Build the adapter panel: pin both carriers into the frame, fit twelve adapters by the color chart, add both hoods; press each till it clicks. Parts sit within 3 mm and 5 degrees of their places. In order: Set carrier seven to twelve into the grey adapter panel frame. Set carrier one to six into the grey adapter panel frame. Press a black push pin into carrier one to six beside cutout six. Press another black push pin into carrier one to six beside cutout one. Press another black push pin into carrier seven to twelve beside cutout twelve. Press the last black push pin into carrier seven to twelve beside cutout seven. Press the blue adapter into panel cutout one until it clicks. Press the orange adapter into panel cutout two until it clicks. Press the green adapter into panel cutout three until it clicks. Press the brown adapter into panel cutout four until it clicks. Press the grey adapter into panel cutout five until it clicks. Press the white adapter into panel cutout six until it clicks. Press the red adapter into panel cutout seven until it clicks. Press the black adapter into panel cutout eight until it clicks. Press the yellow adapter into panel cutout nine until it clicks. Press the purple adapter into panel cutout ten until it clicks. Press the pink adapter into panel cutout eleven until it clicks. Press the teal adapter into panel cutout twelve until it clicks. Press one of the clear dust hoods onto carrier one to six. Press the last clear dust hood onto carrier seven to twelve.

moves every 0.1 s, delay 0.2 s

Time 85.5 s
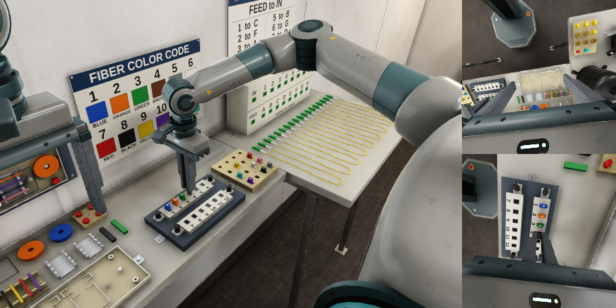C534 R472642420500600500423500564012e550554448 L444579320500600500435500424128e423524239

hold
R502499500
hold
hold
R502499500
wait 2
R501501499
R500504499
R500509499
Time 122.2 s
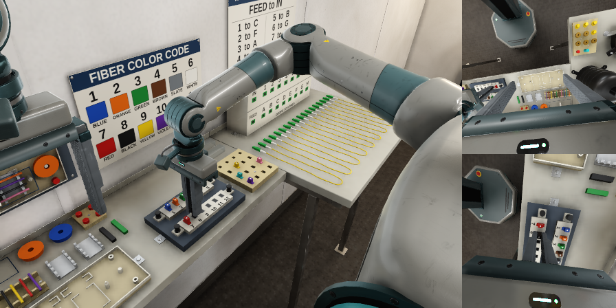C534 R478644398500600500423500563012e545555446 L444579320500600500435500424128e423524239

R502519500
R502518500
R502510500
R502503500
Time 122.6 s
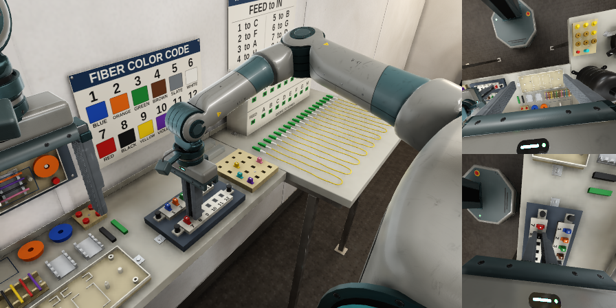C534 R478647398500600500423499563012e545557446 L444579320500600500435500424128e423524239

R502500500
R502498500
R502497500
hold
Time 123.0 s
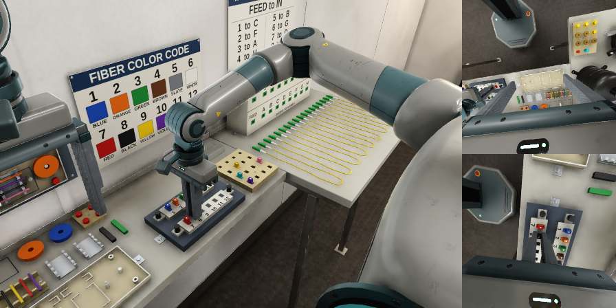C534 R478647398500600500423500563012e545557446 L444580320500600500435500424128e423525239

hold
hold
hold
R502499500
hold
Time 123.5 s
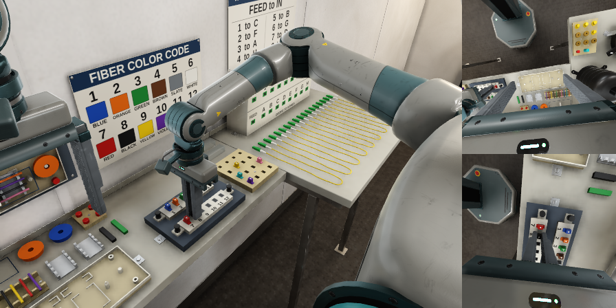C534 R478647398500600500423500563012e545557446 L444579320500600500435500424128e423524239

hold
R501499500
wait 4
R502499500500500500516
hold
hold
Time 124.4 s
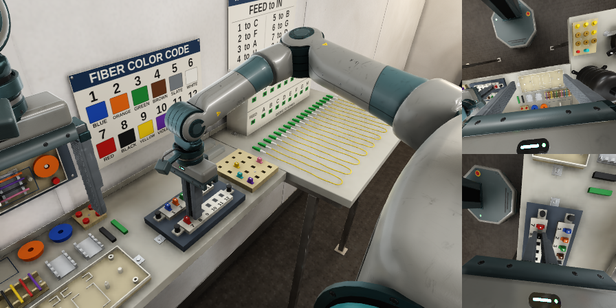C534 R478647398500600500423500563012e545557446 L444579320500600500435500424128e423524239

R501494500
R501486500
R505481509
R512481522
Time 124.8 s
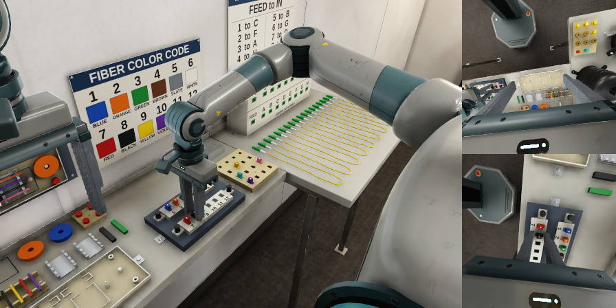C534 R478646398500600500423500563028e545557446 L444579320500600500435500424128e423524239

R520486538
R526492549
R529497555
R530499557e547499517
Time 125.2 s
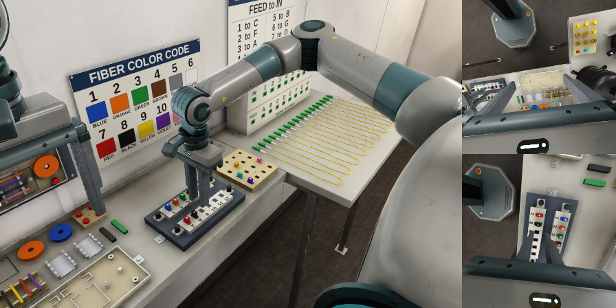C534 R482640407500600500423500563028e551554449 L444579320500600500435500424128e423524239

R530500557
R529499557
R529499557
R529499557
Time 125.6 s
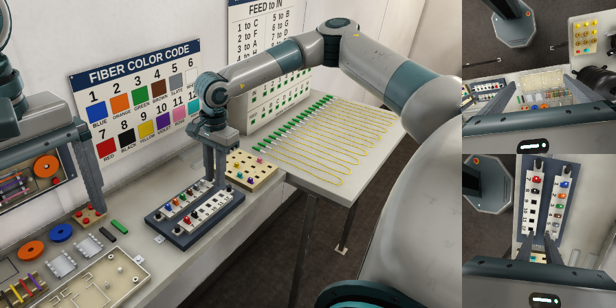C534 R493640429500600500423500563028e571554456 L444579320500600500435500424128e423524239

R529500557
R529500555
R523506544e524504503
R515514528
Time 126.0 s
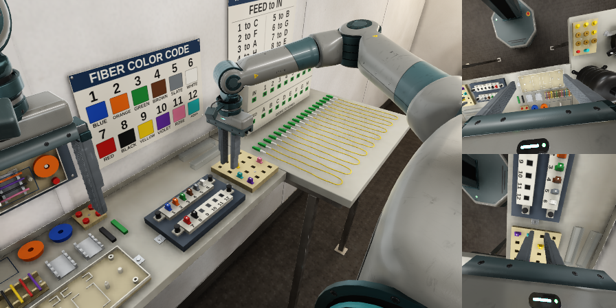C534 R501640446500600500423500563028e582555459 L444579320500600500435500424128e423524239

R507516512
R502511503
hold
hold
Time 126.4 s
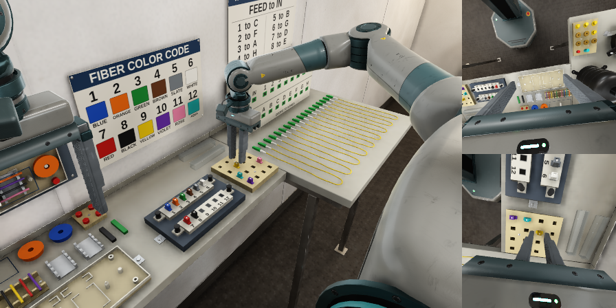C534 R506645456500600500423500563028e589558460 L444579320500600500435500424128e423524239

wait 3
R500499499
R500498498
hold
hold
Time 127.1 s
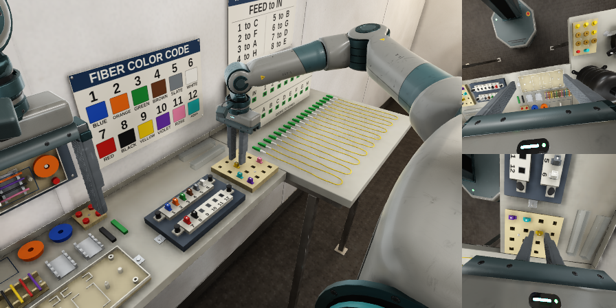C534 R506645456500600500423500563028e589558460 L444579320500600500435500424128e423524239

hold
R500500499
R500505500
R500511500
R501513500
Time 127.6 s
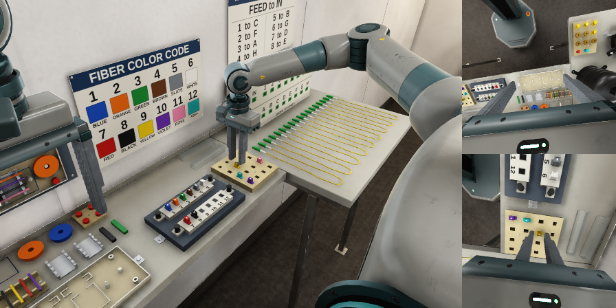C534 R506645456500600500423500563028e589558460 L444579320500600500435500424128e423524239

R501511499
R501507499
hold
hold
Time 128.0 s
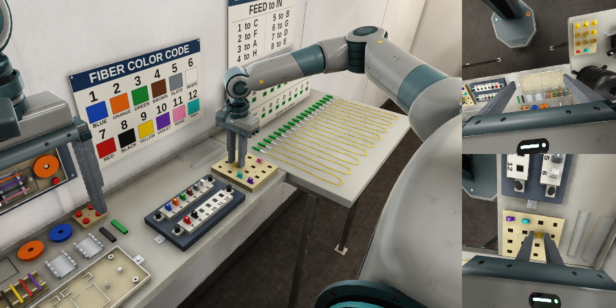C534 R505649456500600500423500563028e588560460 L444579320500600500435500424128e423524239

R501499499500499500473
hold
hold
hold
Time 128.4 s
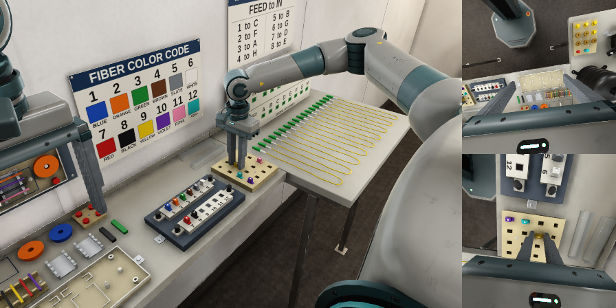C534 R506650456500600500423500563013e588560460 L444579320500600500435500424128e423524239

R501497500
R501487500
R500476497
R494471485
R487474469
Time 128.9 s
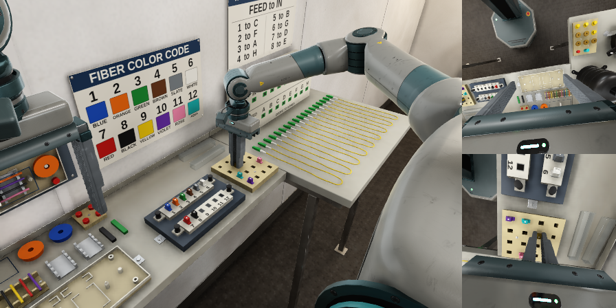C534 R506649456500600500422500563012e588560460 L444579320500600500435500424128e423524239

R480483454e473488496
R476492445500501500500
R474497440
R473498438
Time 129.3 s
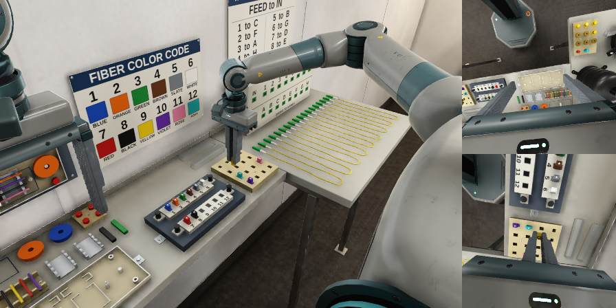C534 R501640445500600500422500563012e582555459 L444579320500600500435500424128e423524239

R473499438
R473499439e451497486
R474499440
R475500442
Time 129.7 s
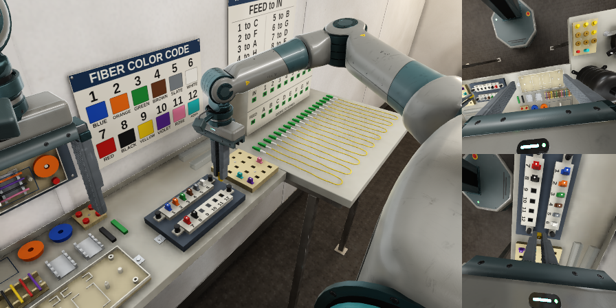C534 R492640425500600500423500564012e567554455 L444579320500600500435500424128e423524239

R481504453
R486508467
R493507483
R498504493
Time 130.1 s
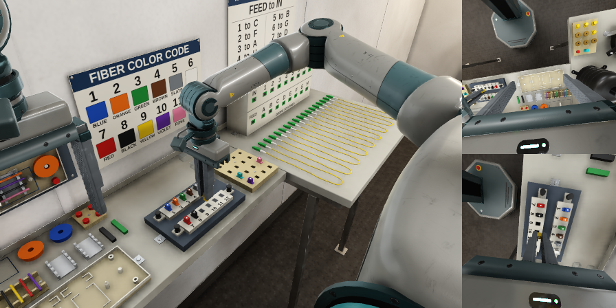C534 R484640408500600500423500563012e555553451 L444579320500600500435500424128e423524239

hold
hold
hold
hold
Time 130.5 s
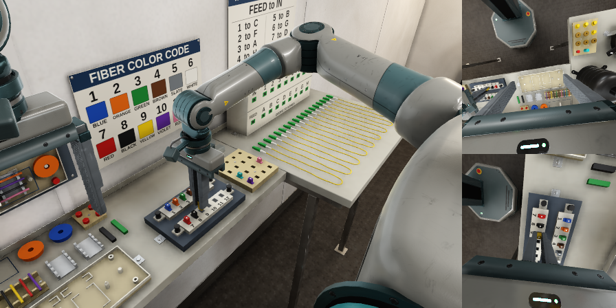C534 R482642403500600500423500564012e551555449 L444579320500600500435500424128e423524239

hold
R502500500
R502500501
hold
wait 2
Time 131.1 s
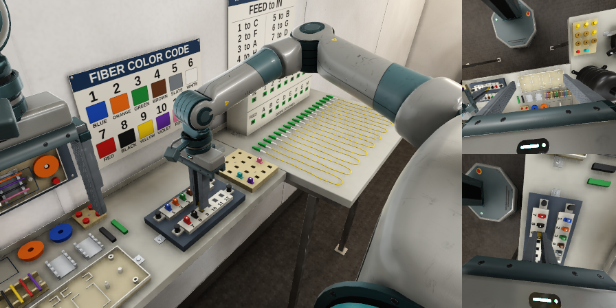C534 R482642403500600500423500563012e551555449 L444579320500600500435500424128e423524239

R501501500
R501504500
R501508500
R501512500
R501516500
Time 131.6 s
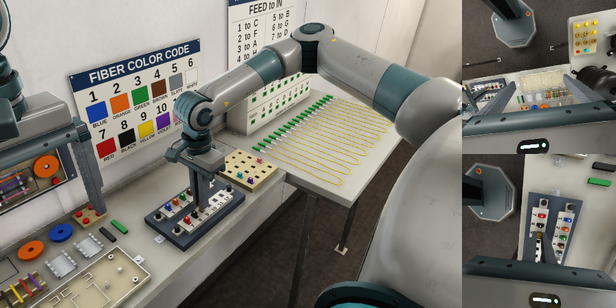C534 R482643403500600500423500563012e551555449 L444579320500600500435500424128e423524239

R502519500
R502519500
R502518500
R502509500
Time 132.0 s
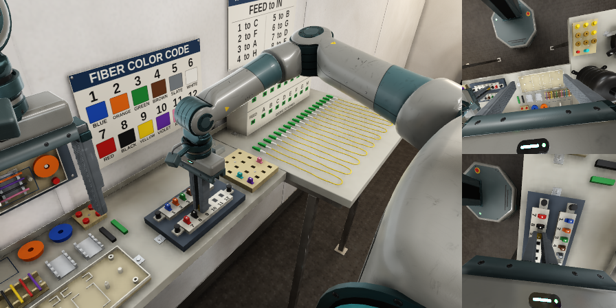C534 R482647403500600500423499564012e551557449 L444579320500600500435500424128e423524239

R502503500
R502500500
R502497500e499495499
hold
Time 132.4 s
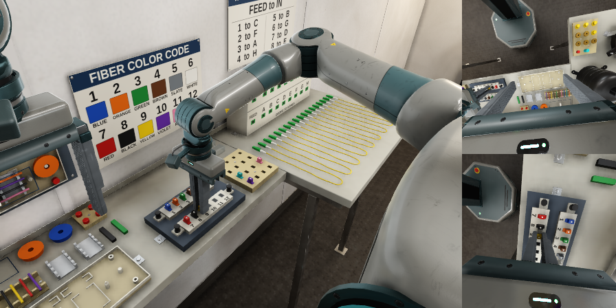C534 R482647403500600500423500564012e551558449 L444580320500600500435500424128e423525239

hold
hold
hold
hold
